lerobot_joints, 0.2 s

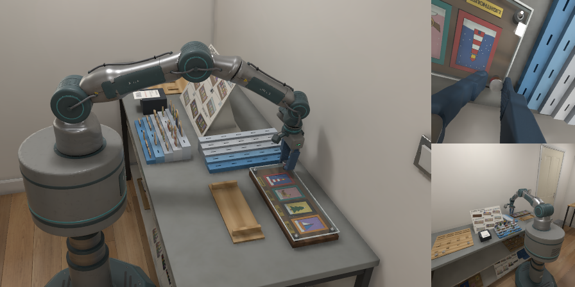R joints 4 66 54 9 63 -19, 755 -14 48, -3 14 -99, -19 97 15, 31. Torso joints 194. Base. Camera 278 -1373 974, 14 84 -52, 99 -14 3
{"j1.pos": 3.9, "j2.pos": 66.1, "j3.pos": 53.8, "j4.pos": 9.2, "j5.pos": 62.6, "j6.pos": -19.4, "grip.pos": 34, "t1.pos": 194.4, "forward.pos": 0.0, "left.pos": 0.0, "turn_left.pos": 0.0}

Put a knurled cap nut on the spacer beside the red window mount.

{"j1.pos": 3.9, "j2.pos": 66.2, "j3.pos": 53.9, "j4.pos": 9.3, "j5.pos": 62.6, "j6.pos": -19.6, "grip.pos": 43, "t1.pos": 194.4, "forward.pos": 0.0, "left.pos": 0.0, "turn_left.pos": 0.0}
